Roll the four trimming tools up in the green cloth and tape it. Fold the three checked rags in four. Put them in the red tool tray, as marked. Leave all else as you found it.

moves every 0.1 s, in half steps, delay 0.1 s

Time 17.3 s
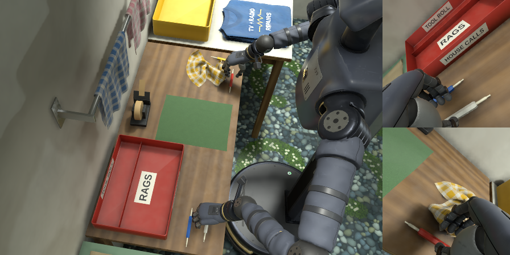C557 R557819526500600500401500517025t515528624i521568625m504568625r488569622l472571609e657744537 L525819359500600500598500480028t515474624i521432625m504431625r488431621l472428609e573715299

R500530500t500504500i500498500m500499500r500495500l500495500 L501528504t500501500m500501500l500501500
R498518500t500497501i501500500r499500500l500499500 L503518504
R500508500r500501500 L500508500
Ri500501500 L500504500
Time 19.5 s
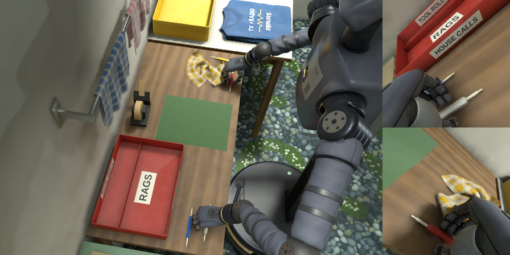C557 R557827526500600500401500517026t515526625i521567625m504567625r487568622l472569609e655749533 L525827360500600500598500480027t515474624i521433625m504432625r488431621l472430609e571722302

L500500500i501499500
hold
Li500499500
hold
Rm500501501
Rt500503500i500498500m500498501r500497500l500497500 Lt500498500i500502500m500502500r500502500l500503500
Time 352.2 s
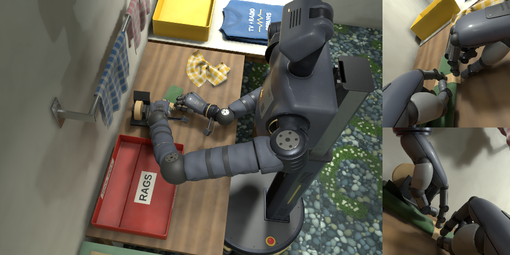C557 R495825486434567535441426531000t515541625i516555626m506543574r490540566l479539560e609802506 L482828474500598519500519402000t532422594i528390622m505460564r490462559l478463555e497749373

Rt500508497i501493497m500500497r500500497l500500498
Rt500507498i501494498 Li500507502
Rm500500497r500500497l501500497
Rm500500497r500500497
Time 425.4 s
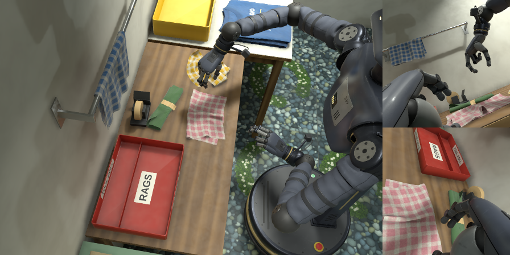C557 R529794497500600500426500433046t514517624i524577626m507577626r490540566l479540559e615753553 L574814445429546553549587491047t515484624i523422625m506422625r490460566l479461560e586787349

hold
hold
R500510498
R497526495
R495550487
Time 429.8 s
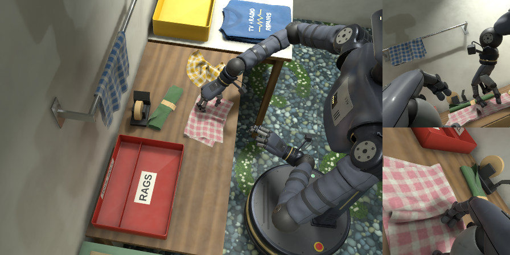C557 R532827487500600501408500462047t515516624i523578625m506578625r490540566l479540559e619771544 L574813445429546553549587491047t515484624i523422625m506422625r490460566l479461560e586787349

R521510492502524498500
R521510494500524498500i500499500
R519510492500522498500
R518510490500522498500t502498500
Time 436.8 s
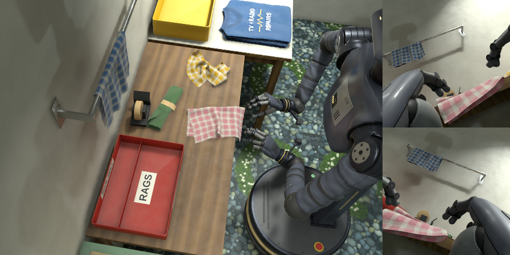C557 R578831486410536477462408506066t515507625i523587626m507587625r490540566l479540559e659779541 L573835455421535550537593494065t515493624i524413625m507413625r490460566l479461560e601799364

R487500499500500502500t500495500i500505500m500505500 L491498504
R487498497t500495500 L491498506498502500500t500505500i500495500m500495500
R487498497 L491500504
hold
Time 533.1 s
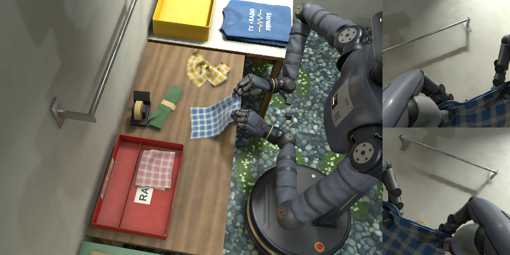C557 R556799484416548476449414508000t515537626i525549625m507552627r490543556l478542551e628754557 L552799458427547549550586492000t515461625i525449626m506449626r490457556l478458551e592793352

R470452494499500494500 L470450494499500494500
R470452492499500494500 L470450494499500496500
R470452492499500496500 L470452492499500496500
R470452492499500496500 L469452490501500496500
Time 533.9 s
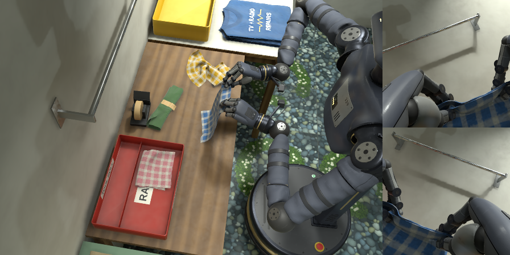C557 R543779481420554475443419509000t515537626i525549625m507552627r490543556l478542551e626745559 L540779455431554549557582491000t515461625i525449626m506449626r490457556l478458551e581784349

R470454486499500496500 L470454486499500496500
R470456484501500496500 L470454484499500496500
R470456482501500496500 L470458482499500496500
R469456480499500496500 L469458480499500496500e478466484
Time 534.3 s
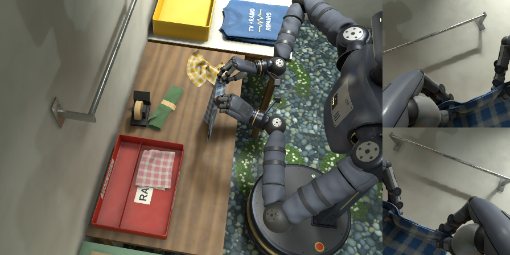C557 R536768477422557475440421509000t515537626i525549625m507552627r490543556l478542551e620740558 L532768451433556548560580490000t515461625i525449626m506449626r490457556l478458551e576777346

R469458478499500496500 L469456478e478464482
R468458476499500496500 L468458476499500496500e482466481
R468460476499500496500 L468460476e486468480
R471464477 L473462477499500496500e488468480
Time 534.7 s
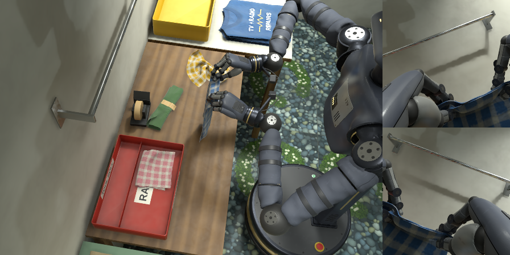C557 R529760472423559474437423509000t515537626i525549625m507552627r490543556l478542551e613738556 L526759446434558548562578490000t515461625i525449626m506449626r490457556l478458551e572770341

R476468481500500498500 L478468480e490472484
R485476487 L485478485
R490486492500502498500 L490488490500500498500
R495494497 L495492497
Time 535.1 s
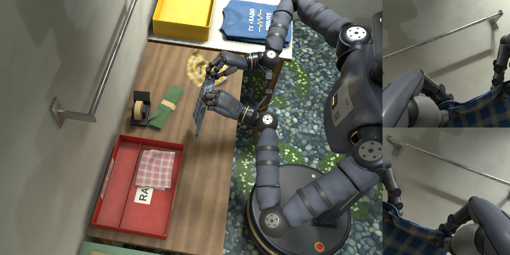C557 R526755469424560474436423510000t515537626i525549625m507552627r490543556l478542551e608736554 L522755443435559548563577490000t515461625i525449626m506449626r490457556l478458551e571766339

R500498498500500500500
L500500500
hold
hold
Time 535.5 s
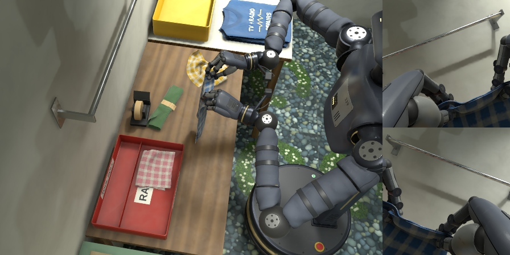C557 R525754469424560475436424510000t515537626i525549625m507552627r490543556l478542551e607735553 L522754443436560548563577490000t515461625i525449626m506449626r490457556l478458551e570765338

R500500500
hold
hold
hold
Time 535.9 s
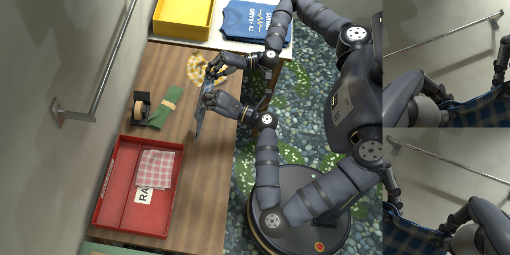C557 R525755469424560475436424510000t515537626i525549625m507552627r490543556l478542551e607735553 L522754443436560548563577490000t515461625i525449626m506449626r490457556l478458551e570765338

hold
hold
hold
hold
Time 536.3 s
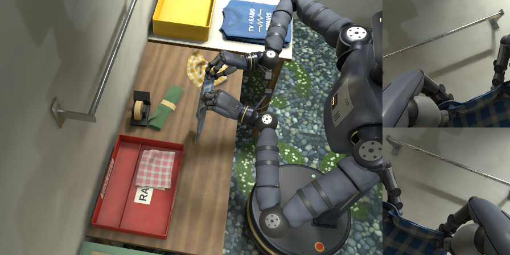C557 R525755469424560475436424510000t515537626i525549625m507552627r490543556l478542551e607735554 L522754443436560548563577490000t515461625i525449626m506449626r490457556l478458551e570765338

R500500492 L500498492
R499500484 L499498484
R497498468 L497500466
R495498454 L494502452
R493496438e442506459 L493500438e526482439
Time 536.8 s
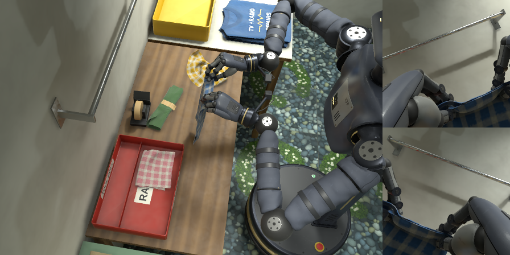C557 R525754466424560474436424510000t515537626i525549625m507552627r490543556l478542551e604736551 L521754439435560548563577490000t515461625i525449626m506449626r490457556l478458551e572764335

R494496432e437504450 L494500432e531476432
R494496430e438508445 L494498430e537474431
R494496430e443510442 L494500430e542474434
R494496430e447510440 L494498430e546470435
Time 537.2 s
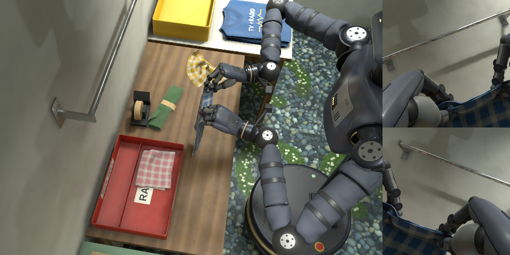C557 R523754450424560474436424510000t515537626i525549625m507552627r490543556l478542551e588739538 L520754424436560548563577490000t515461625i525449626m506449626r490457556l478458551e581759318

R494496430e450508437 L494498430e549468439
R494496430e454508436 L494500430e549468443
R496496431e458508435 L494500430e550466447
R496496431e462506434 L492498430e553464450
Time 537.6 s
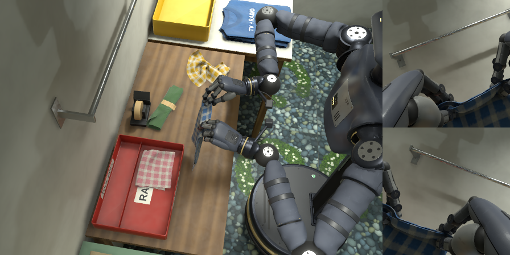C557 R522753437424560474436424510000t515537626i525549625m507552627r490543556l478542551e580740528 L519754411435560548563577490000t515461625i525449626m506449626r490457556l478458551e589754308

R494496432e465506432 L492498430e554464456
R494498430e469506431 L494500430e555462458
R494498430e474506432 L494500430e554462462
R494496432e476504432 L494500430e553462469
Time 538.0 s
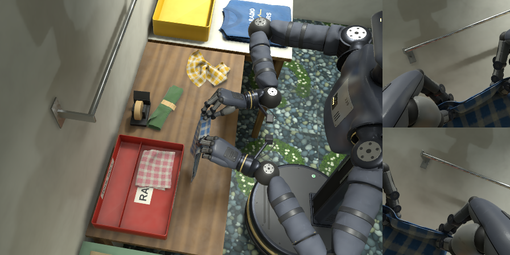C557 R521753422424560475436424510000t515537626i525549625m507552627r490543556l478542551e573742513 L517754396436560548563577490000t515461625i525449626m506449626r490457556l478458551e600746298

R494496432e480502433 L494498430e550462473
R494496432e484502432 L494498430e548462476
R494496432e488500431 L492498430e543464481
R494496430e490500433 L492500430e541462483
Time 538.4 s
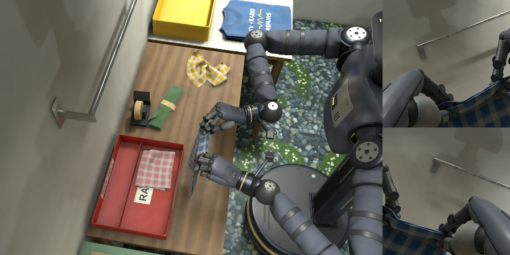C557 R519752407424560475436424510000t515537626i525549625m507552627r490543556l478542551e568742498 L516753381436560548563577490000t515461625i525449626m506449626r490457556l478458551e611738292

R494496430e494502430 L494500430
R494496432e496500433 L494500430
R495496434498498500500e499498435 L494500432502498500500
R496496440e502498438 L493498438
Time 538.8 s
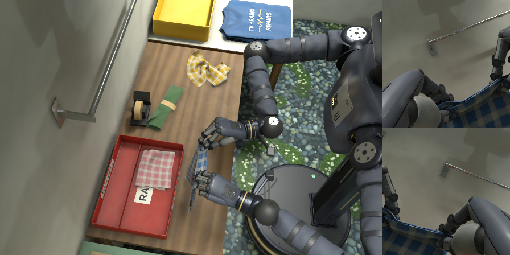C557 R518751392424560475436424510000t515537626i525549625m507552627r490543556l478542551e567742483 L514753366436560548563577490000t515461625i525449626m506449626r490457556l478458551e620729289

R497498447e503498446 L495498448
R497498464 L497500464
R498498478 L498500478
L498500490
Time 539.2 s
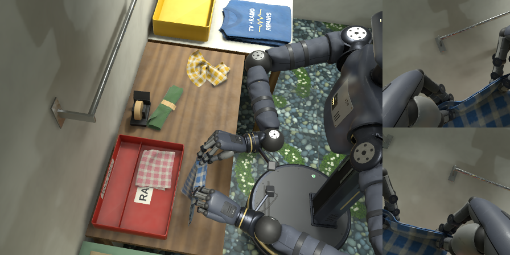C557 R517751381424560474436424510000t515537626i525549625m507552627r490543556l478542551e567742472 L513753354435559548564577491000t515461625i525449626m506449626r490457556l478458551e624723288

hold
R500500502
hold
hold
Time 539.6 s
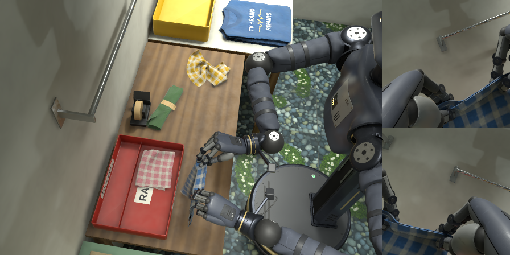C557 R517751380424560474436424510000t515537626i525549625m507552627r490543556l478542551e567742471 L513753353435559548564577491000t515461625i525449626m506449626r490457556l478458551e624723288

hold
B507500500
B521500500
B537500500
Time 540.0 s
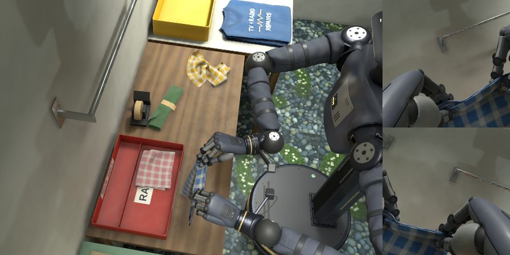C557 R517750379424560474436423510000t515537626i525549625m507552627r490543556l478542551e566742471 L512753353435559548563577491000t515461625i525449626m506449626r490457556l478458551e623723288

B548500500
B551500500
B546500500
B533500500
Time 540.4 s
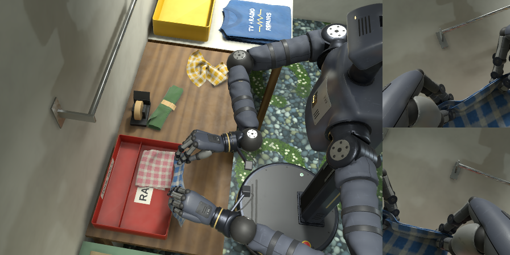C557 R494751382425560474436424510000t515537626i525549625m507552627r490543556l478542551e544742474 L490754356435560548564576491000t515461625i525449626m506449626r490457556l478458551e601723291

R512494500500500502500 L512492500 B516500500
hold
hold
hold
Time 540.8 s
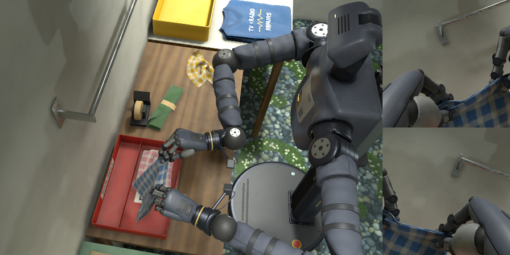C557 R488751383424560474436424510000t515537626i525549625m507552627r490543556l478542551e539742474 L484754356435560548564576491000t515461625i525449626m506449626r490457556l478458551e596723291

hold
hold
hold
hold
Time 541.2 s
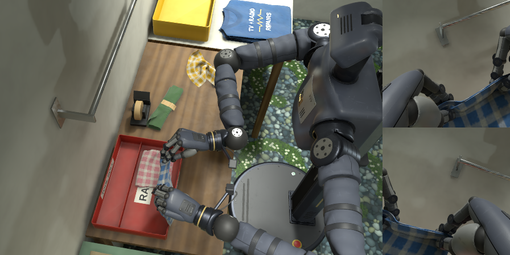C557 R489751382424560474436424510000t515537626i525549625m507552627r490543556l478542551e540742474 L485754356435559548564577491000t515461625i525449626m506449626r490457556l478458551e597723291

hold
R500502500 L500502500
R500516500500500498500 L500516500500500498500
R502532500e508532498 L502532500
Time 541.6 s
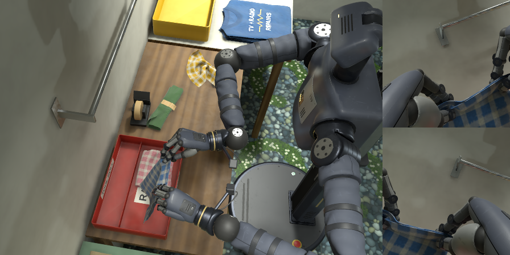C557 R489751382424560474436423510000t515537626i525549625m507552627r490543556l478542551e540743474 L485754356435559548564577491000t515461625i525449626m506449626r490457556l478458551e597723291

R504538501500500498500e512546500 L502538502500500498500
R502538502500500498500 L502536502499500496500
R500530502500500498500 L502528502
R500520500 L502520502
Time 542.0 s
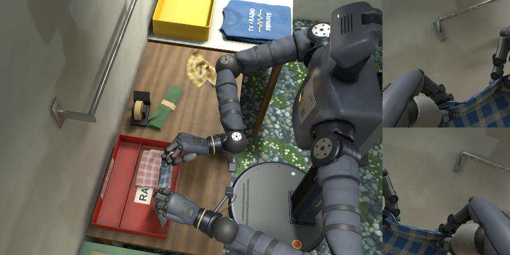C557 R490758382425561474435425510000t515537626i525549625m507552627r490543556l478542551e542749474 L486761356436561548565575491000t515461625i525449626m506449626r490457556l478458551e595725291

R502514500500500498500 L500516502498500498500
R504514499 L500514500
R502514500 L502512500
R500510500 L502508502
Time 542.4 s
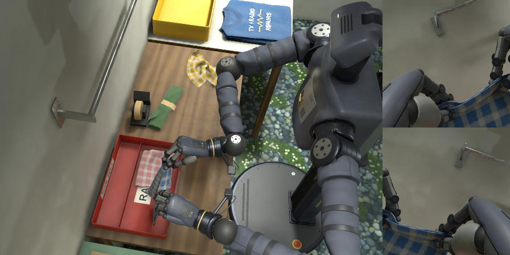C557 R490763382426562473434425510000t515537626i525549625m507552627r490543556l478542551e542752474 L486765356437562547566574490000t515461625i525449626m506449626r490457556l478458551e595726292

L500504502
hold
hold
hold
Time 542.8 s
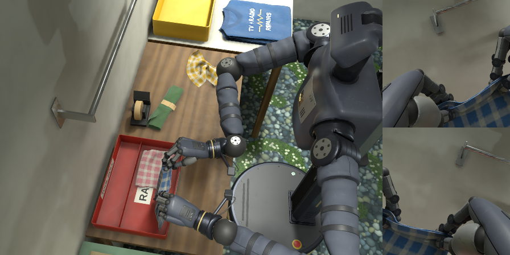C557 R490763382426562473434425510000t515537626i525549625m507552627r490543556l478542551e543752474 L486766356437562547566574490000t515461625i525449626m506449626r490457556l478458551e594727292

hold
hold
hold
hold
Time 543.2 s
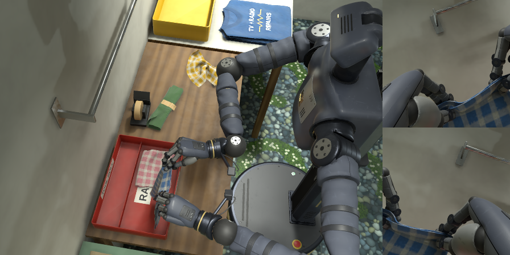C557 R490763382426562473434425510000t515537626i525549625m507552627r490543556l478542551e543752474 L486766356437562547566574490000t515461625i525449626m506449626r490457556l478458551e594727292

hold
hold
hold
hold
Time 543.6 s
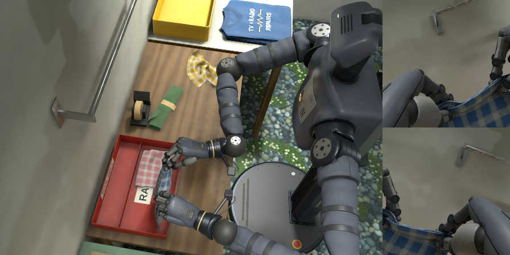C557 R490763382426562473434425510000t515537626i525549625m507552627r490543556l478542551e543752474 L486766356437562547566574490000t515461625i525449626m506449626r490457556l478458551e594727292

hold
hold
hold
hold
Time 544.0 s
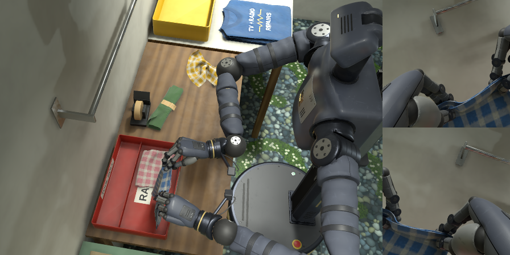C557 R490763382426562473434425510000t515537626i525549625m507552627r490543556l478542551e543752474 L486766356437562547566574490000t515461625i525449626m506449626r490457556l478458551e594727292

hold
hold
hold
hold
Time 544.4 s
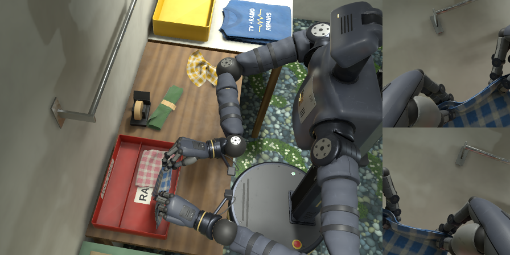C557 R490763382426562473434425510000t515537626i525549625m507552627r490543556l478542551e543752474 L486766356437562547566574490000t515461625i525449626m506449626r490457556l478458551e594727292

hold
hold
hold
hold
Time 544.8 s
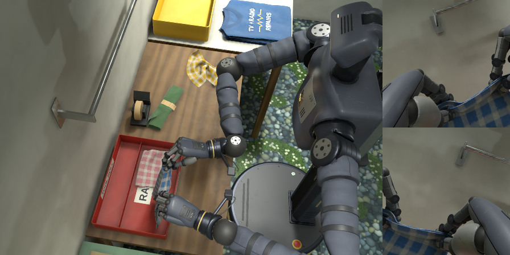C557 R490763382426562473434425510000t515537626i525549625m507552627r490543556l478542551e543752474 L486766356437562547566574490000t515461625i525449626m506449626r490457556l478458551e594727292

hold
hold
hold
hold
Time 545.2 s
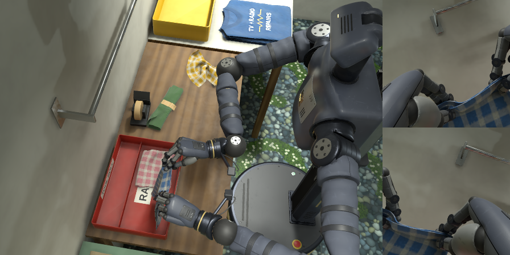C557 R490763382426562473434425510000t515537626i525549625m507552627r490543556l478542551e543752474 L486766356437562547566574490000t515461625i525449626m506449626r490457556l478458551e594727292

hold
hold
R500504502499500496500 L500504500499502496500
R498508502499500494500 L498508500501502494500
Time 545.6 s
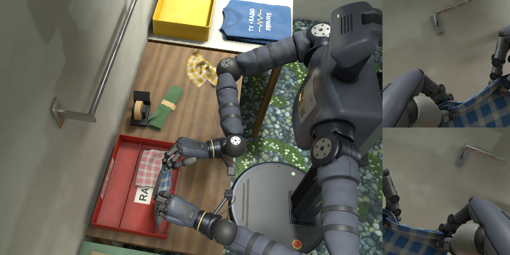C557 R490763382426562473434425510000t515537626i525549625m507552627r490543556l478542551e543752474 L486766356437562547566574490000t515461625i525449626m506449626r490457556l478458551e594727292

R495516505498500490500 L494516501500502490500
R491524506499502486500 L492524502499502486500
R487530505499502486500e502506502 L488530500499502486500e491528504
R484532503497500486500 L482532502498500488500
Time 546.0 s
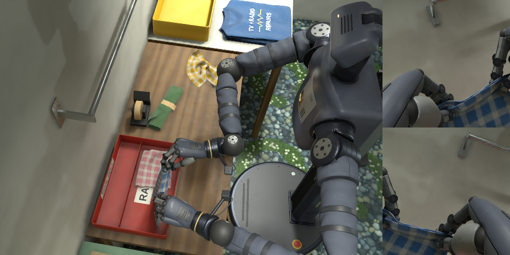C557 R489768383431568473428431511000t515537626i525549625m507552627r490543556l478542551e543754474 L485770357444567548572569488000t515461625i525449626m506449626r490457556l478458551e593728292

R478532502498500490500 L478536501498500490500
R472530504498500492500 L472528502498500492500
R470528504498500492500 L470528502498500492500
R471528506499500494500 L470528504499500494500
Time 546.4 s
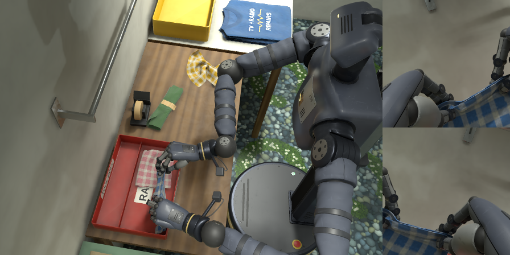C557 R483775384437572472423437513000t515537626i525549625m507552627r490543556l478542551e544756474 L479778357449572547577563487000t515461625i525449626m506449626r490457556l478458551e589738294

R472528504499500496500 L473528506499500496500
R472528504 L472528504
R472528504500500498500 L472530504
R472528504e501502496 L472530504500498498500
